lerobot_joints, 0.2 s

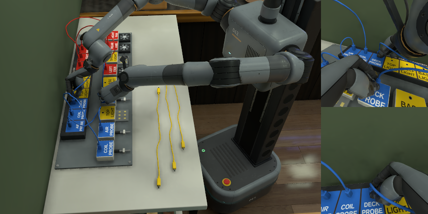R joints 98 56 -118 63 -82 30 -87, 771 -227 63, 33 47 -82, 69 -71 -14, 0, tips 14 41 123, 25 60 127, 6 46 121, -14 43 56. L joints 106 19 -111 61 -87 27 -79, 651 -192 59, 3 -62 -78, -97 -19 12, 0, tips 17 -43 122, 25 -63 127, 6 -42 119, -14 -43 56. Torso joints 561. Base. Camera 896 771 1040, -31 -60 -74, -89 46 0
{"right_j1.pos": 98.3, "right_j2.pos": 55.5, "right_j3.pos": -117.6, "right_j4.pos": 62.7, "right_j5.pos": -82.2, "right_j6.pos": 29.9, "right_j7.pos": -86.9, "right_grip.pos": 0, "right_thumb_x.pos": 14.3, "right_thumb_y.pos": 41.5, "right_thumb_z.pos": 122.7, "right_index_x.pos": 24.6, "right_index_y.pos": 60.5, "right_index_z.pos": 127.4, "right_middle_x.pos": 5.6, "right_middle_y.pos": 46.2, "right_middle_z.pos": 121.2, "right_ring_x.pos": -13.5, "right_ring_y.pos": 42.7, "right_ring_z.pos": 56.4, "left_j1.pos": 105.9, "left_j2.pos": 19.4, "left_j3.pos": -110.5, "left_j4.pos": 61.1, "left_j5.pos": -87.0, "left_j6.pos": 26.7, "left_j7.pos": -79.1, "left_grip.pos": 0, "left_thumb_x.pos": 16.6, "left_thumb_y.pos": -42.6, "left_thumb_z.pos": 122.0, "left_index_x.pos": 24.9, "left_index_y.pos": -62.7, "left_index_z.pos": 127.1, "left_middle_x.pos": 5.6, "left_middle_y.pos": -42.1, "left_middle_z.pos": 118.9, "left_ring_x.pos": -13.6, "left_ring_y.pos": -43.5, "left_ring_z.pos": 56.0, "t1.pos": 561.3, "forward.pos": 0.0, "left.pos": 0.0, "turn_left.pos": 0.0}

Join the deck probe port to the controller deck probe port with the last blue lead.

{"right_j1.pos": 98.2, "right_j2.pos": 55.5, "right_j3.pos": -117.3, "right_j4.pos": 62.5, "right_j5.pos": -81.7, "right_j6.pos": 30.9, "right_j7.pos": -87.8, "right_grip.pos": 0, "right_thumb_x.pos": 25.9, "right_thumb_y.pos": 88.5, "right_thumb_z.pos": 89.2, "right_index_x.pos": 21.6, "right_index_y.pos": 22.8, "right_index_z.pos": 108.2, "right_middle_x.pos": 5.6, "right_middle_y.pos": 28.4, "right_middle_z.pos": 108.4, "right_ring_x.pos": -13.4, "right_ring_y.pos": 42.8, "right_ring_z.pos": 56.9, "left_j1.pos": 105.9, "left_j2.pos": 19.2, "left_j3.pos": -110.3, "left_j4.pos": 61.1, "left_j5.pos": -86.2, "left_j6.pos": 28.3, "left_j7.pos": -79.8, "left_grip.pos": 0, "left_thumb_x.pos": 25.9, "left_thumb_y.pos": -86.8, "left_thumb_z.pos": 90.6, "left_index_x.pos": 21.7, "left_index_y.pos": -26.1, "left_index_z.pos": 109.6, "left_middle_x.pos": 5.6, "left_middle_y.pos": -30.6, "left_middle_z.pos": 110.6, "left_ring_x.pos": -13.6, "left_ring_y.pos": -43.5, "left_ring_z.pos": 56.0, "t1.pos": 560.4, "forward.pos": 0.0, "left.pos": 0.0, "turn_left.pos": 0.0}
